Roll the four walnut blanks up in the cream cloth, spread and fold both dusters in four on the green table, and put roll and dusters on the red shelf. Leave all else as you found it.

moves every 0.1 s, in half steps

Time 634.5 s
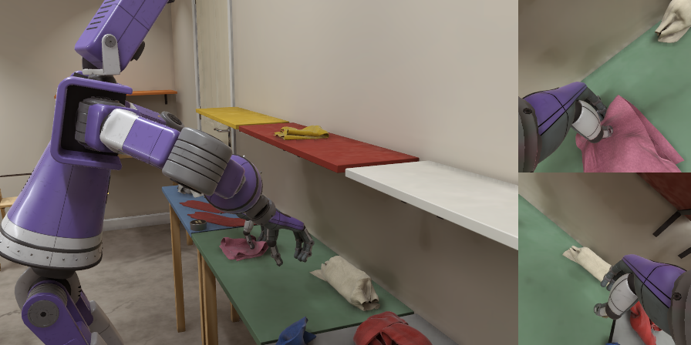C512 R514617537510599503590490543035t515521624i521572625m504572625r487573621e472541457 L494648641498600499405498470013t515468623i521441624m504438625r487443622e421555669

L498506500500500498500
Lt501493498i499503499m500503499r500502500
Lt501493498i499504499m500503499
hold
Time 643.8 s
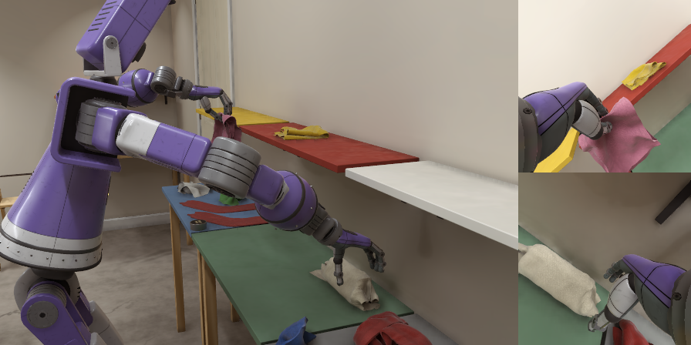C512 R556628538520598506590479537085t515497624i521596625m504597625r487597622e484548475 L470544656546587516413548489002t516461623i521445625m504445625r487450622e360532677

hold
hold
hold
hold
L507500503
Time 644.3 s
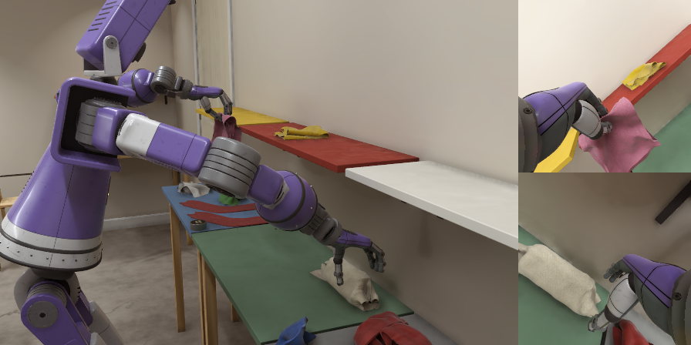C512 R556628538520598506590479537085t515497624i521596625m504597625r487597622e484548475 L470544656546587516413548489002t516461623i521445625m504445625r487450622e360532677

L517502507
L528506511
L536508513498498502500
L540508516
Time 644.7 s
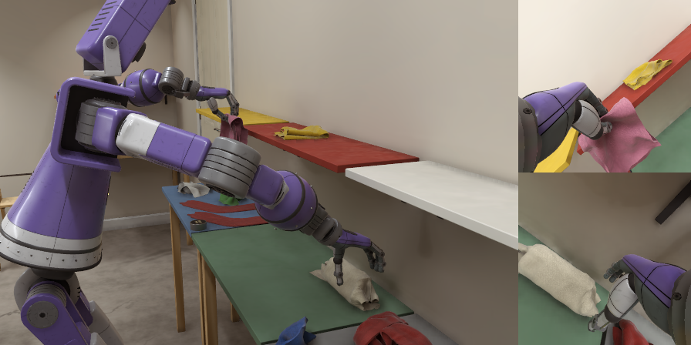C512 R556628538520598506590479537085t515497624i521596625m504597625r487597622e484548475 L475545658545588515413547488002t516461623i521445625m504445625r487450622e364530678

L540506514
L538504513500498500500e537486507
L540504514500498502500e535484509
L540504514e537484507
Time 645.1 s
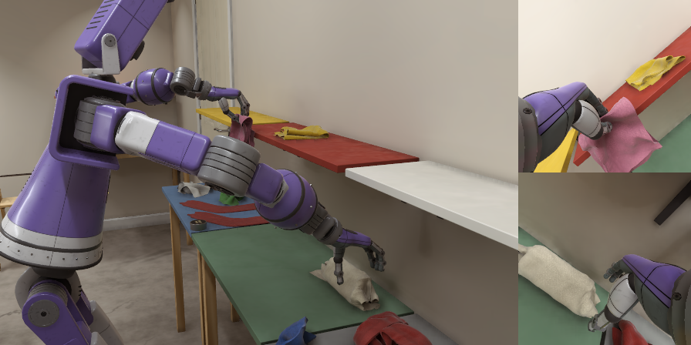C512 R556628538520598507590479537085t515497624i521596625m504597625r487597622e484547475 L485547662544589515412546487002t516461623i521445625m504445625r487450622e372528680

L540508514498498502500
L540502516
L540502514500500502500
L538504513500500502500
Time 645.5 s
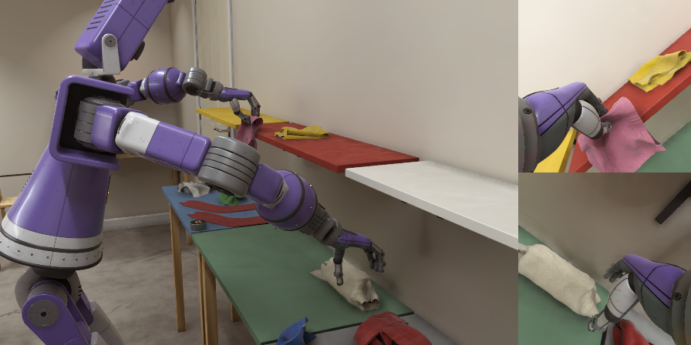C512 R556628538520598506590479537085t515497624i521596625m504597625r487597622e484547475 L492548664543589515412545486002t516461623i521445625m504445625r487450622e380526681

L540504514500498502500
L540504514500498502500
L540502514498498502500
L538502513e533488498
